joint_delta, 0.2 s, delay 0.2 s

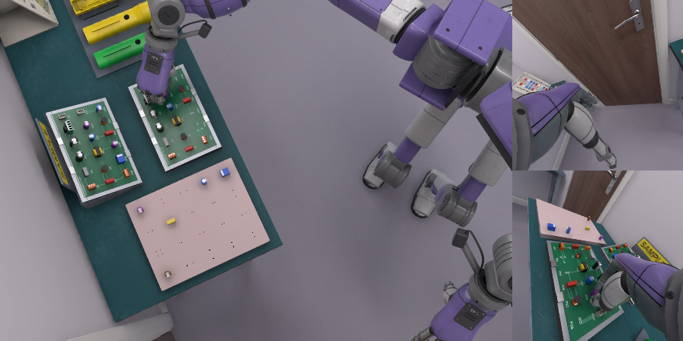R joints 138 103 -109 65 123 -59 -59, 366 -663 821, 4 1 -100, 98 19 4, 3, tips 15 35 124, 16 61 125, 6 44 68, -10 41 60. L joints 123 22 -58 113 60 -115 74, 502 19 1020, 0 0 -100, -100 0 0, 96, tips 15 12 123, 21 -106 124, 4 -106 125, -13 -107 122. Torso joints 299. Base. Camera 639 -280 2048, -18 -9 -98, -53 85 2

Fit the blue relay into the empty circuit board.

R499501512502492492507508t500494500i500504500m500499502r500499503
